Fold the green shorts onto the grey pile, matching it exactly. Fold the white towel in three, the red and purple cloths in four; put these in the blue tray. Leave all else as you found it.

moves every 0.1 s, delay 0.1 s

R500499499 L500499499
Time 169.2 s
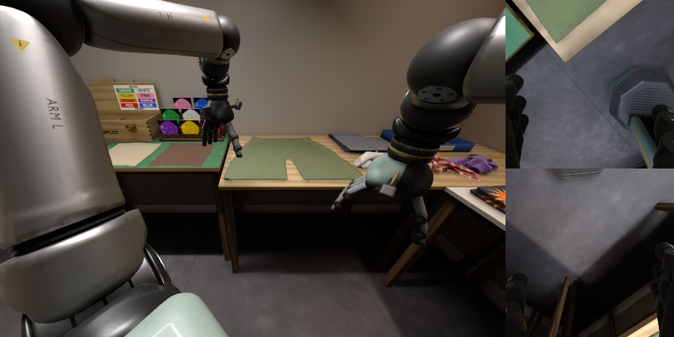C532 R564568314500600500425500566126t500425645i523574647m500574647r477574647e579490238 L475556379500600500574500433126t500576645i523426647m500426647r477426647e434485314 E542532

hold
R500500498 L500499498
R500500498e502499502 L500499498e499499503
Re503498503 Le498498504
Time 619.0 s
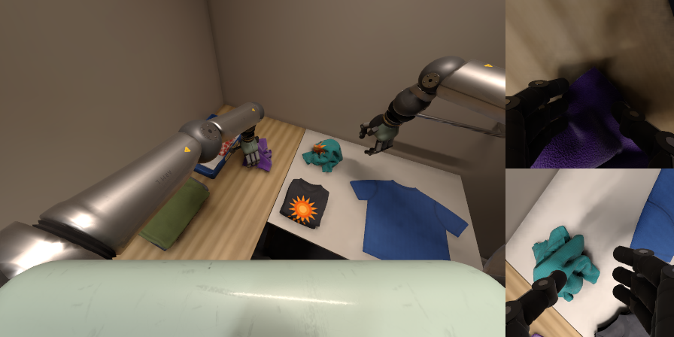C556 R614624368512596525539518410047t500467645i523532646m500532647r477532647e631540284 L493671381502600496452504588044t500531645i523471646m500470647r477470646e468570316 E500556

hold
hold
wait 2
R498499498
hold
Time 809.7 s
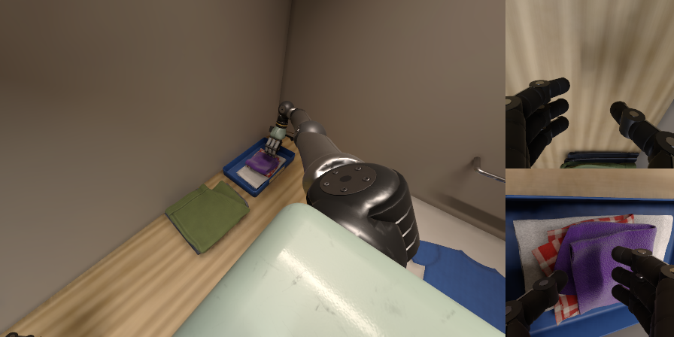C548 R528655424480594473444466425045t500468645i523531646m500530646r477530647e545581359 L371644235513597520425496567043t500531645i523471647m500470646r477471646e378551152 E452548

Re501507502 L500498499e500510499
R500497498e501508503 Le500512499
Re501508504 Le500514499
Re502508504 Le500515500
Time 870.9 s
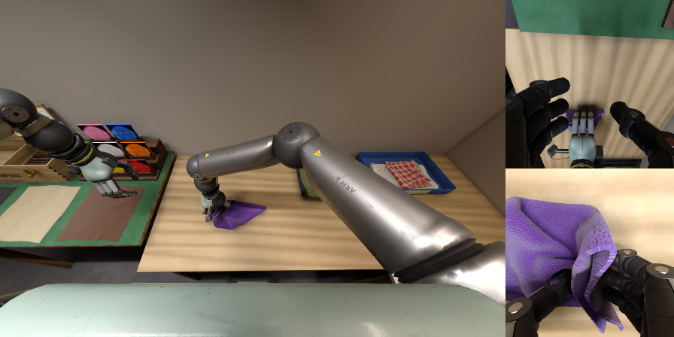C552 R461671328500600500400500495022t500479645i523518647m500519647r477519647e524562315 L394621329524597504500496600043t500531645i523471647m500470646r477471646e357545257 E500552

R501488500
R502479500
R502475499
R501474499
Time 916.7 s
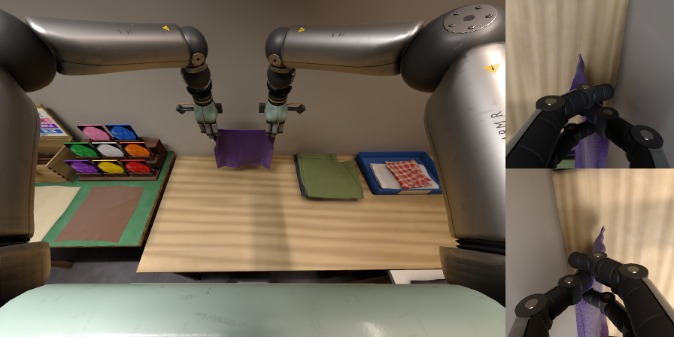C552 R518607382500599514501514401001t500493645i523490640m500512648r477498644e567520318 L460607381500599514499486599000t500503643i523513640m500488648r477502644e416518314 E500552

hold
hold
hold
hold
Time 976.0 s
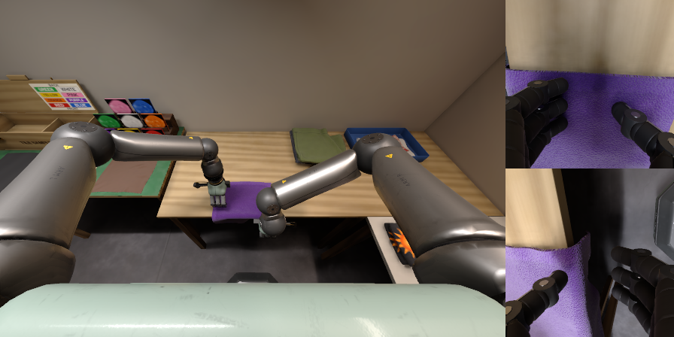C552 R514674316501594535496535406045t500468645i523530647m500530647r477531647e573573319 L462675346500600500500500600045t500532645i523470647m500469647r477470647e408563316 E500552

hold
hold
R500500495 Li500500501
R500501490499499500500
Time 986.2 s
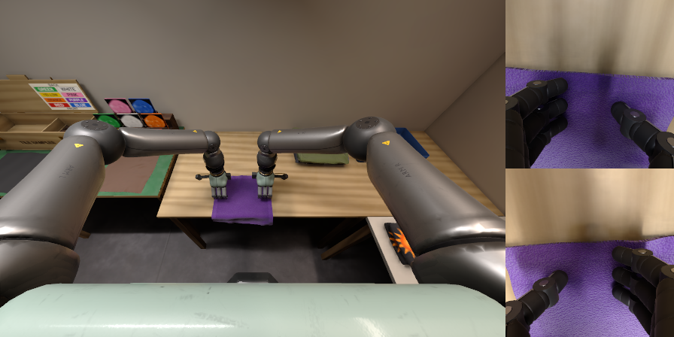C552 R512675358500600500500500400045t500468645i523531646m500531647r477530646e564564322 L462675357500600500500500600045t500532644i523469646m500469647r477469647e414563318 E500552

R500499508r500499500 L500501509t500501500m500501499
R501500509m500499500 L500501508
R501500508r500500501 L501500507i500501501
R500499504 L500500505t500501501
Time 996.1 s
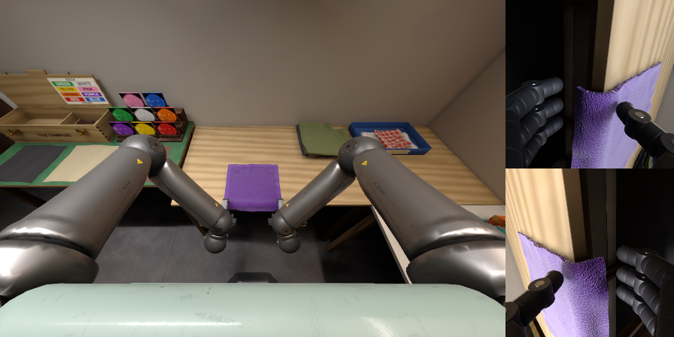C552 R529681335500564577500577436055t500463644i523536646m500536646r477536646e565575320 L469681335500564577500423564055t500537645i523464647m500465647r477464647e433573320 E500552

R500499505 L500499505
R500499505 L500499505
R499498505 L500498504e498495500
R500498505 L500499504499500501500e492496500
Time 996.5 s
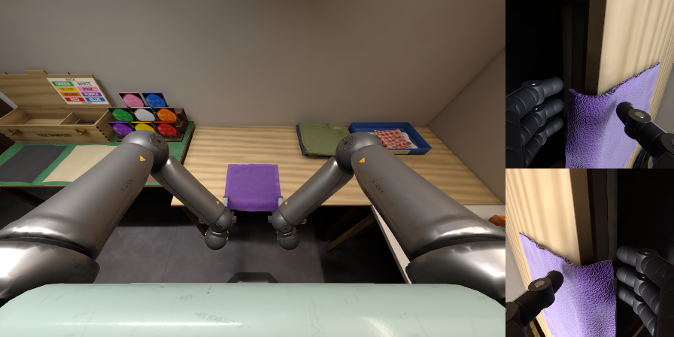C552 R528681338500564577500577436055t500463644i523536646m500536646r477536646e562572320 L469681338500564577500423564055t500537645i523464647m500465647r477464647e434571320 E500552

R500499504e501494502 L500500504e493496500
R499499504e505495501 L500499505500500500500e495496501
R500499505e504495501 L500498504e495496501
R500497503 L500497502e496496501
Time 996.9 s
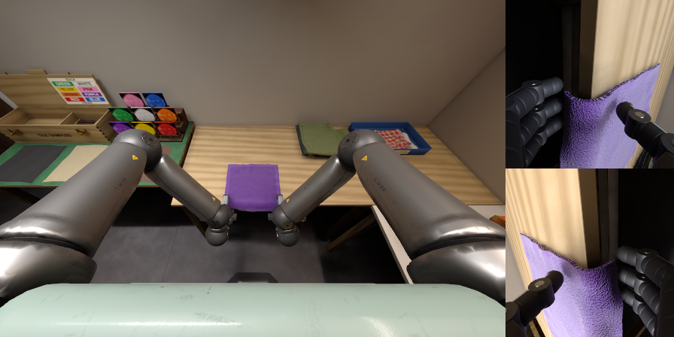C552 R528681340500564577500577436055t500463644i523536646m500536646r477536646e564571321 L469681340500564577500423564055t500537645i523464647m500465647r477464647e430570320 E500552

R500495500 L500495500
R500493498 L500494498
R500494497 L500494497
R500495496 L501495496
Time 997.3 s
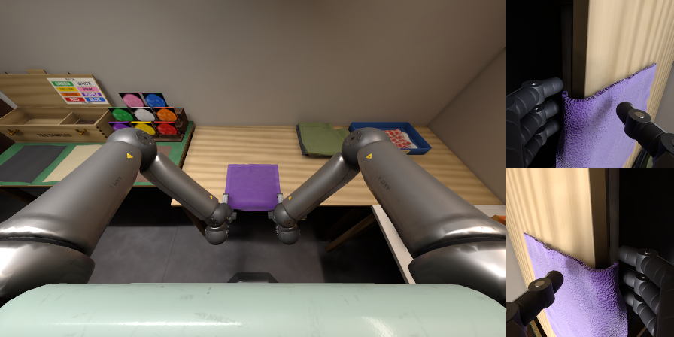C552 R529679340500564577500577436055t500463644i523536646m500536646r477536646e566570321 L469679340500564577500423564055t500537645i523464647m500465647r477464647e428570320 E500552

R500495495 L501495496
R500495495 L500495496
R500495496 L500494496
R500494497 L500494497
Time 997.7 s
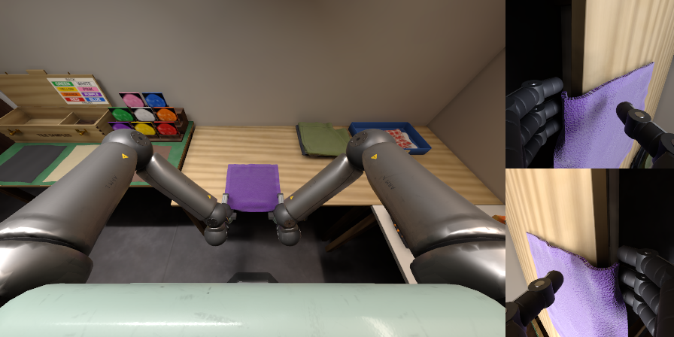C552 R529677339500564577500577436055t500463644i523536646m500536646r477536646e569571320 L469677339500564577500423564055t500537645i523464647m500465647r477464647e425570320 E500552

R500494496 L500494497
R500494497 L500494497
R500494498 L501494497
R499494498 L500494498
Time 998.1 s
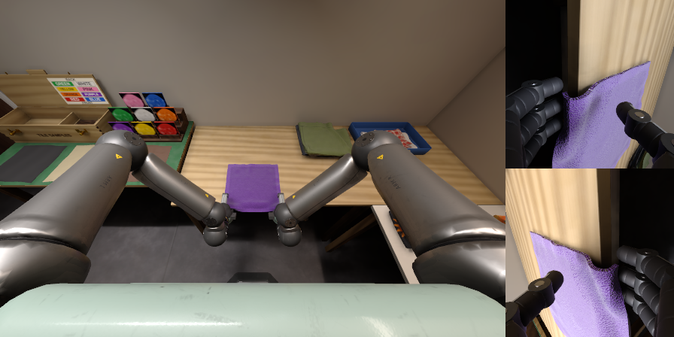C552 R529675338500564577500577436055t500463644i523536646m500536646r477536646e573571320 L469675338500564576501424564055t500537645i523464647m500465647r477464647e422571319 E500552

R499494498 L500493499
R500493498 L500493499
R500494498 L501494498
R500496499
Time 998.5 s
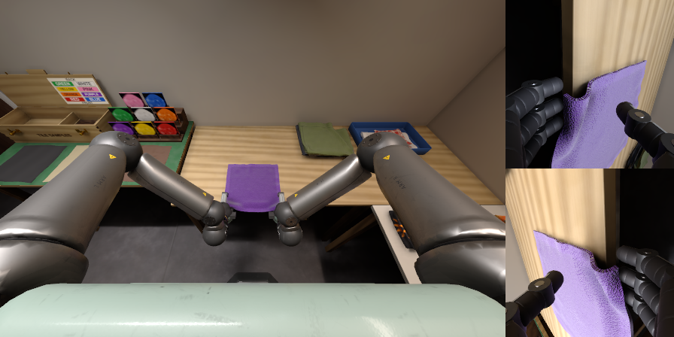C552 R529672338500564577500577436055t500463644i523536646m500536646r477536646e576572319 L469672338500564577500423564055t500537645i523464647m500465647r477464647e419571318 E500552

hold
hold
L500499500
hold
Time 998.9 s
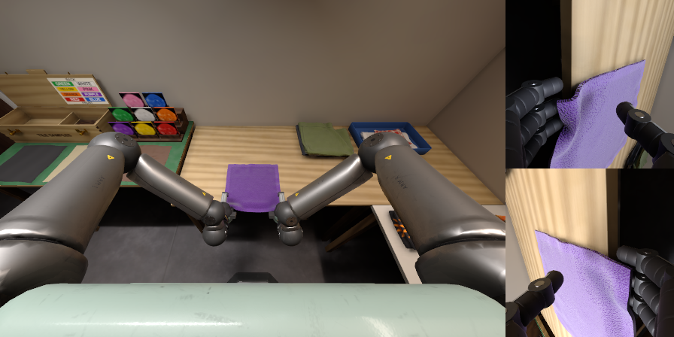C552 R529672338500564577500577436055t500463644i523536646m500536646r477536646e576571319 L469672338500564577500423564055t500537645i523464647m500465647r477464647e419571318 E500552

L500499499
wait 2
R499500498t500503500i500497500m500497500r500497500 L500500498t500496500i500504500m500504500r500503500
R499500497t500505500i500495500m500495500r500495500 L500500497t500495500i500505500m500505500r500505500
R500500496 L501500497t500495500i500505500m500505500
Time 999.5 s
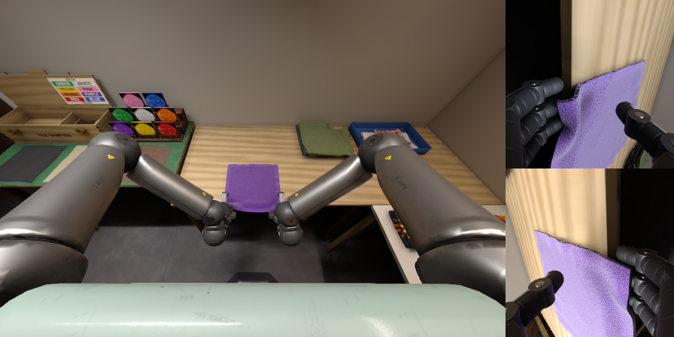C552 R528672337500564577500577436051t500465645i523534646m500534647r477534646e576572319 L469672337500564577500423564050t500535645i523467647m500467647r477466647e419571318 E500552

R500501496499501500500t500504500i500495500m500495500r500496500 L501500497t500495500i500505500m500505500r500505500
R500501497t500504500i500495500m500495500r500496500 L500500497t500495500i500505500m500506500r500505500
R500501497500500500500t500504500i500495500m500495500r500496500 L500500497t500495500i500505500m500506500r500505500
R500500497t500504500i500495500m500495500r500496500 L501501497t500495500i500505500m500506500r500505500
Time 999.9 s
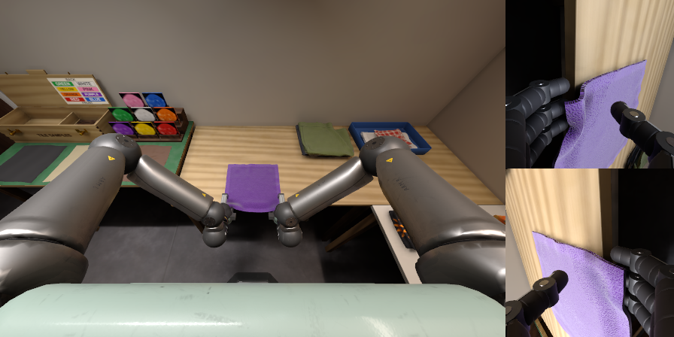C552 R529673336501564576499576436041t500469645i523528646m500528647r477529646e577573318 L469673336500564577500423564039t500530645i523472647m500473647r477472647e419572318 E500552

R499500497t500504500i500495500m500495500r500496500 Lt500494500i500505500m500506500r500505500
R499500497t500504500i500495500m500495500r500496500 L501500497t500494500i500505500m500506500r500505500
R500501497t500504500i500495500m500495500r500496500 L500500497t500494500i500505500m500506500r500505500
R500501497t500504500i500495500m500495500r500496500 L500500497t500494500i500505500m500506500r500505500
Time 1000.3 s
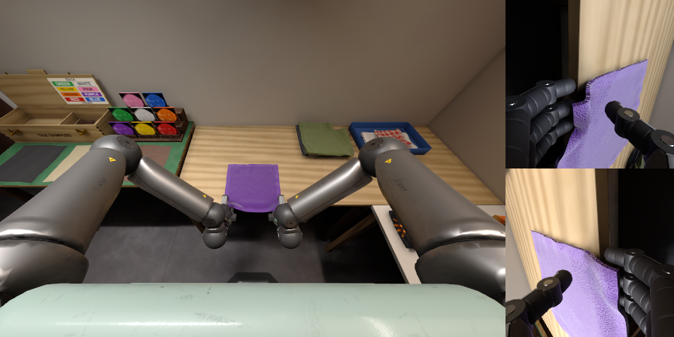C552 R529674336501564576499576436031t500473645i523523646m500523647r477524646e577574318 L469673336500564577500423564026t500524645i523478647m500480647r477477647e419573317 E500552

R500500497t500504500i500495500m500495500r500496500 L501500497t500494500i500505500m500506500r500505500
R500500497t500504500i500495500m500495500r500496500 L501501497t500494500i500505500m500506500r500505500
R500500496t500504500i500495500m500495500r500496500 L500500497t500495500i500505500m500506500r500505500
R499501496t500504500i500495500m500495500r500496500 L500500497t500495500i500505500m500506500r500505500
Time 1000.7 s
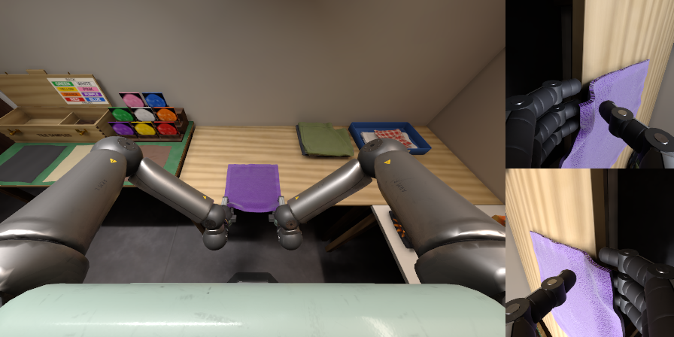C552 R529674335500564577500577436022t500478644i523517646m500517647r477520646e577575317 L470674335500564577500423564013t500517645i523484647m500487647r477483647e419574317 E500552

Rt500504500i500495500m500495500r500496500 L500500497t500495500i500506500m500506500r500505500
R500500497t500504500i500495500m500495500r500496500 L501500498t500495500i500506500m500506500r500505500
R500500497t500504500i500495500m500495500r500496500 L501500498t500495500i500506500m500506500r500505500
R500501497t500504500i500495500m500495500r500496500 L500501497t500494500i500506500m500506500r500505500
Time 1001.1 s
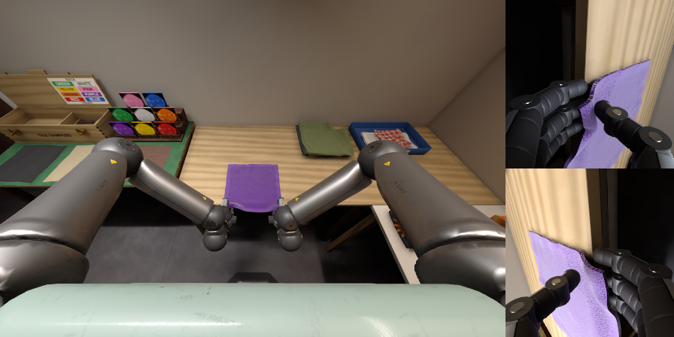C552 R529675334500564577499577436012t500482644i523511647m500511647r477515646e577576317 L470674334500564577500423564003t500513645i523490647m500493648r477488647e419574317 E500552

R500501497t500504500i500495500m500495500r500496500 L500501497t500494500i500506500m500507499r500505500
R500500497t500504500i500495500m500495500r500496500 L501500497t500493499i500506500r500505500
R500500497t500504501i500495500m500495500r500496501 L501500497t500497499i500506500m500504498r500506500
Rt500504501i500495500m500495500r500496501 Lt500498498r500506500
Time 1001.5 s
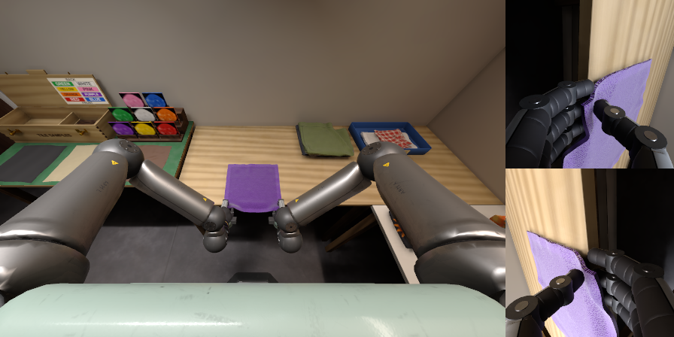C552 R529675333500564577499577436003t500486645i523506647m500506647r477511646e577577317 L470675333500564576500424564002t500512647i523497647m500493649r477494647e419575317 E500552

Rt500505500i500495500m500494500r500495500 Lr500506500
Rt500506500i500496500r500494500 L500499499t500486494i500505497m500510496r500504497
Rt500507499r500494500 Lt500476488i500509494m500515493r500508494
Rt500503499m500496498r500494500 Lt500469482i500513492m500520491r500511493
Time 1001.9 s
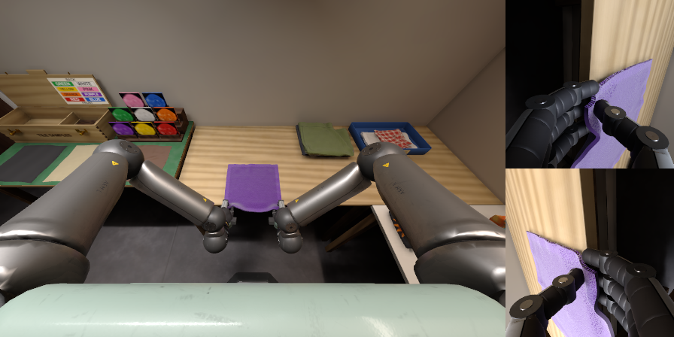C552 R529675333501564577500577436001t500487647i523501647m500506649r477505647e577577317 L470675333500564577500423564001t500511646i523503645m500492648r477501645e419575317 E500552

Rt500505498m500494498r500499500 Li500510495
Rt500515493i500494497m500488495r500495497 Li500505497r500505497
Rt500525487i500489494m500483492r500491494 Lt500475485i500501500
Rt500531482i500486493m500480490r500487493 Lr500502499
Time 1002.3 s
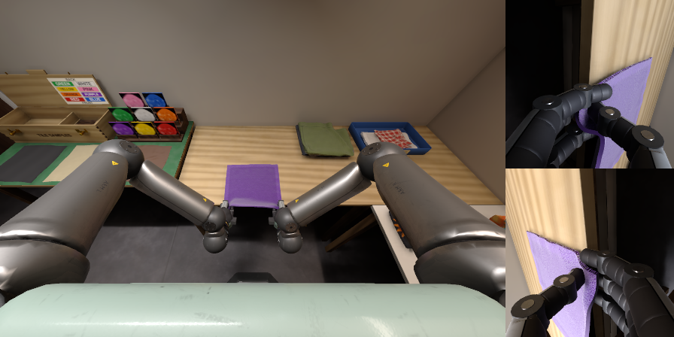C552 R529675333500564577500577436000t500489646i523496644m500506649r477500645e577577317 L470675333500564577500423564000t500506644i523512640m500489649r477506641e419575317 E500552

Rr500490495 Lt500476485
R500497500499500500500i500495497 L500497500499500500500r500503499
R500494502497500500500i500499499 L500494502497500499500m500524489
R500491504496500500500t500526484 L500491504496500499500
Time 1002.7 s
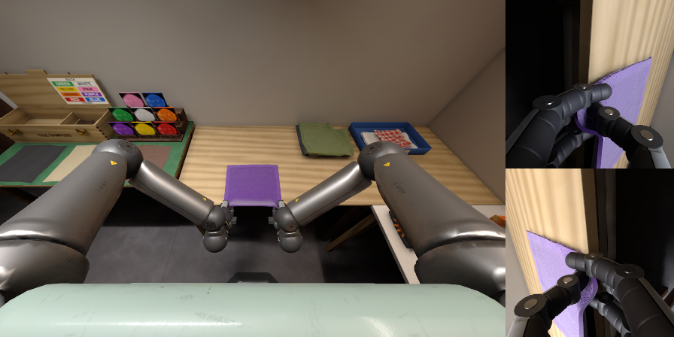C552 R528674334500566575500575434000t500492645i523487639m500508649r477496643e578575317 L470674334500566575500425566000t500505644i523511640m500489649r477505642e418574317 E500552

R500491505495500500500e499481505 L500491504495500500500i500501500
R500491504495500500500e499481505 L499491504495500500500
R499490504495500500500e502482504 L499491504496500500500
R500491504496500500500 L500491504496500500500
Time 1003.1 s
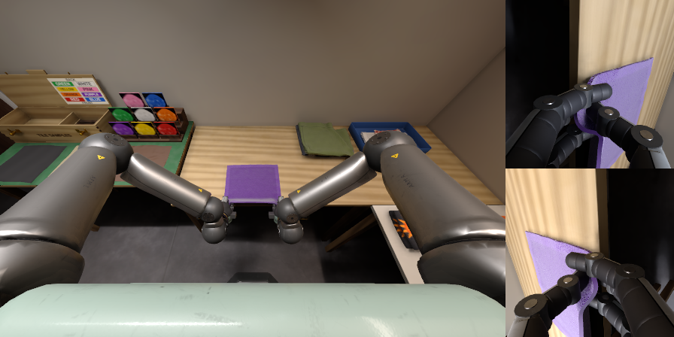C552 R528671336500571570500570429000t500492645i523487640m500508649r477496643e579569319 L470671336500571571500429571000t500505644i523512640m500489649r477505642e414570317 E500552

R500491504496500500500e508488501 L501492504495500500500
R500491503495500500500e513490499 L501491504495500500500
R500490504495500500500e513491497 L500491504496500500500
R500492502497500500500e508493499 L500493503497500500500
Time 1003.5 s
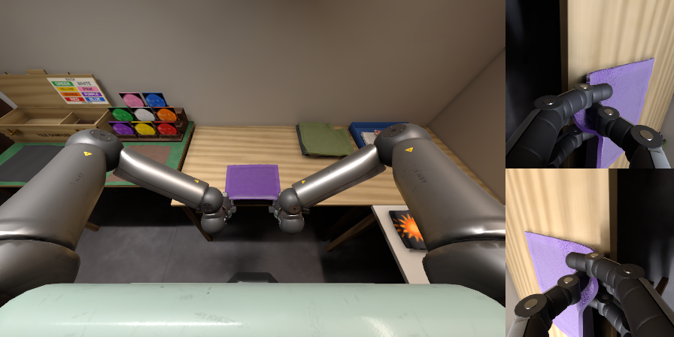C552 R528667338500576565500565424000t500492645i523487640m500508649r477496643e583565318 L470667338501576565500435576000t500505644i523512640m500489649r477505642e411567316 E500552

R500496500e503497500
hold
L500499499
hold
R500498500497500500500e506498498 L500497500497500500500
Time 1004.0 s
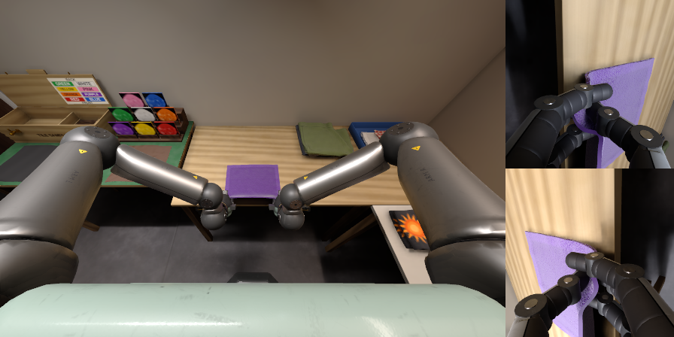C552 R528667338500577564500564423000t500492645i523487640m500509649r477496643e584564318 L470667338501577564500436577000t500505644i523512640m500489649r477505642e410566316 E500552

R500495502493500500500e515498495 L500494501493500500500
R500493503490501500500e515495496 L500492503491500500500
R500493503489501500500 L500492503490499500500
R500492504489500500500 L499492503489499500500
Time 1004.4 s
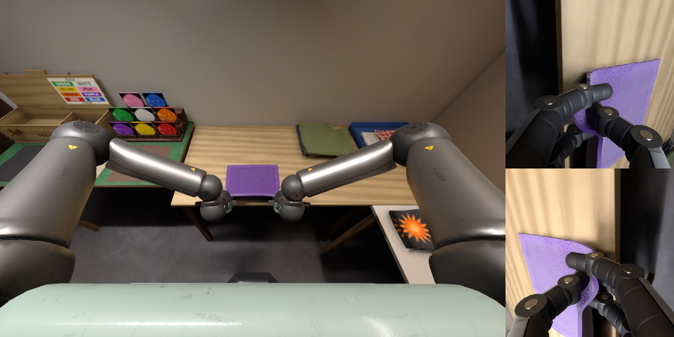C552 R528665339501584554500554416000t500492645i523487640m500509649r477495643e589562317 L470665339500584554500446584000t500504644i523512640m500488650r477505642e408561316 E500552

R499492504489500501500 L499492503489500500500
R499493503489500501500 L499493503489500501500
R500495502490500500500 L500494503490500500500
R500495502490500500500 L499496502490500500500
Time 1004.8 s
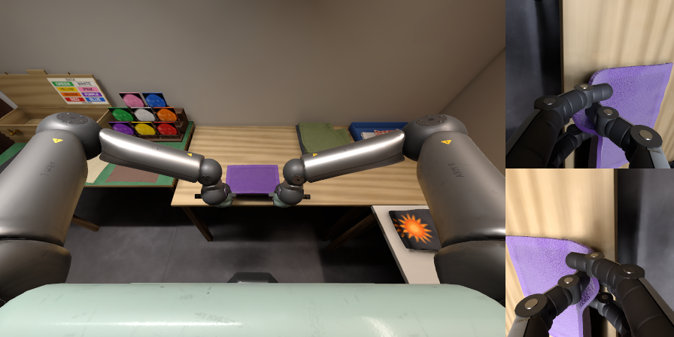C552 R528662341500592540500540408000t500493645i523487640m500509649r477495643e591557317 L470662341500592540500460592000t500504644i523512640m500488650r477505642e406556316 E500552

R500496503490500500500 L499496502490500500500
R500495503490500500500 L499495503490500500500
R500495503490500500500m500476489 L499495503490500500500
R500496502490500500500 L499496502490500500500
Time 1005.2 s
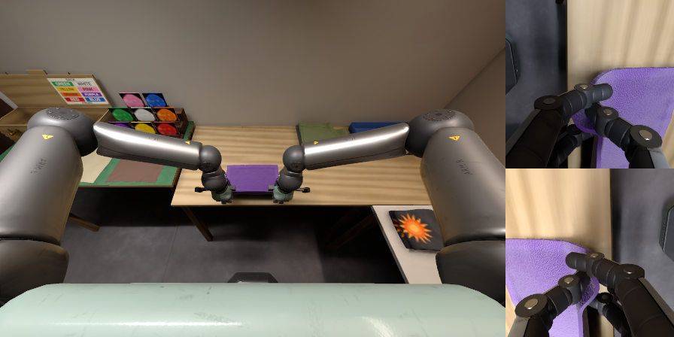C552 R528661342500597525500525403000t500493645i523487640m500509649r477495643e591555317 L470661342500597526500474597000t500504643i523512640m500488650r477505642e406554316 E500552

R500496502490500500500 L499496502490500500500
R500496502490500500500 L500496503490500500500
R500496503490501500500 L500496503490500500500
R500497502492501500500 L499496501492500500500
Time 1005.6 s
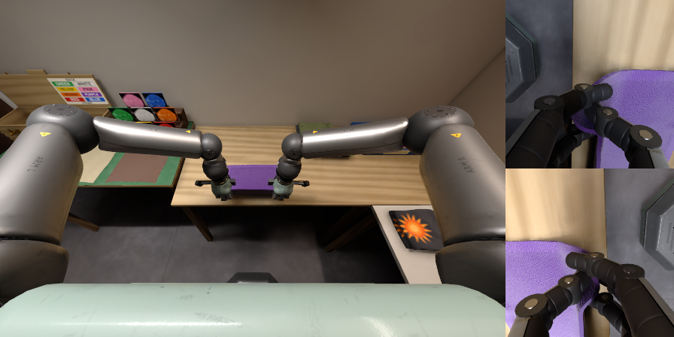C552 R527659343500600510500510400000t500493645i523487640m500509649r477495643e590554317 L469659343501599511500489599000t500503643i523512640m500488650r477505642e407553317 E500552

hold
L500499499
hold
hold
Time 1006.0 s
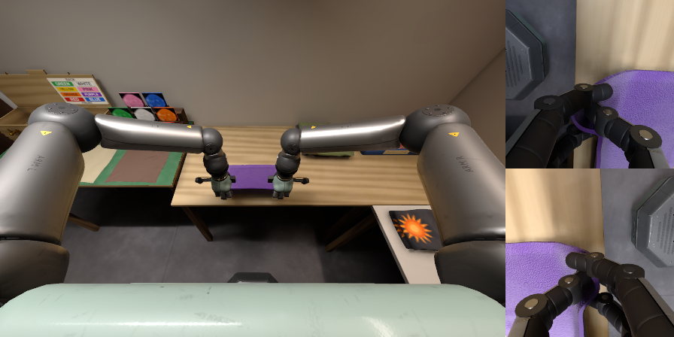C552 R527659343500600507499507400000t500493645i523487640m500509649r477495643e589554318 L470659343501600507500493600000t500503643i523512640m500488650r477505643e408552317 E500552

hold
B503500500
B511500500
B522500500
B532500500
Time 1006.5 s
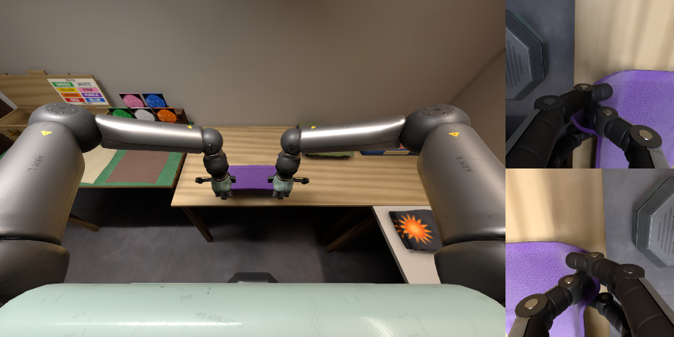C552 R527659344500600507499507400000t500493645i523487640m500509649r477495643e589554321 L470659344501600508500492600000t500503643i523512640m500488650r477505643e408553320 E500552

B541500499
B545500499
B547500499
B546500500
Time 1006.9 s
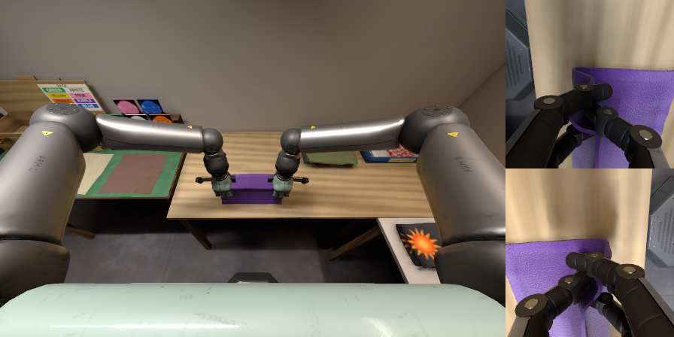C552 R527660343500600506499506400000t500493645i523487640m500509649r477495643e589554320 L470659343501600507500493600000t500503643i523512640m500488650r477505643e408552319 E500552

B541500500
B534500500
B525500499
B514500499
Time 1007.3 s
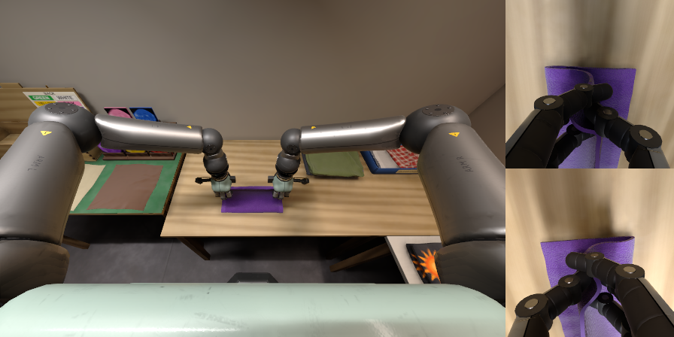C552 R527659342500600506499506400000t500493645i523487640m500509649r477495643e589553317 L470659342501600507500493600000t500503643i523512640m500488650r477505643e408552317 E500552

hold
hold
hold
hold
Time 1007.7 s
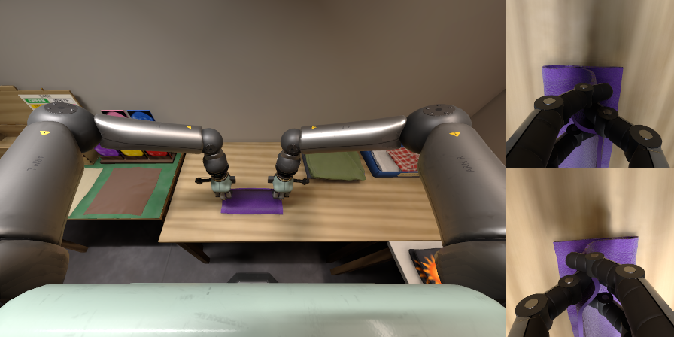C552 R527659343500600507499507400000t500493645i523487640m500509649r477495643e589553318 L470659343501600508500492600000t500503643i523512640m500488650r477505643e408552317 E500552

hold
hold
hold
hold
